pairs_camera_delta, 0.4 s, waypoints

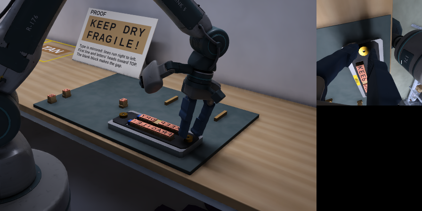R 71 71 959, -21 92 32, -88 -3 -48, 26. Base. Camera 523, 1 -91 -41

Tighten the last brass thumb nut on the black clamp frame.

position x=+8 y=+3 z=-6 rotation rx=+0.5 ry=-47.0 rz=-21.4
